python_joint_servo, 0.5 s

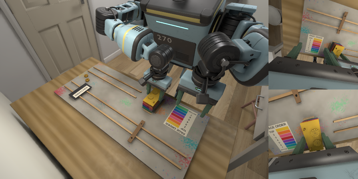R joints 125 -2 -100 87 -83 82 -91, 436 88 81, 0 -3 -100, -2 -100 3, 54. L joints 126 50 -85 105 98 -99 56, 498 256 184, 1 -1 -100, 1 -100 1, 75. Torso joints 392. Base. Camera 833 277 561, -55 -43 -72, -60 80 -2
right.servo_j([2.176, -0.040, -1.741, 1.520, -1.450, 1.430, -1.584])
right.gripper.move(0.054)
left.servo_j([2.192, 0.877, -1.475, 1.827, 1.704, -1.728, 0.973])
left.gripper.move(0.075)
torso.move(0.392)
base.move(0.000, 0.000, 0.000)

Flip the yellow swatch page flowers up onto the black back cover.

right.servo_j([2.179, -0.074, -1.749, 1.486, -1.437, 1.466, -1.587])
right.gripper.move(0.049)
left.servo_j([2.191, 0.879, -1.475, 1.827, 1.704, -1.728, 0.972])
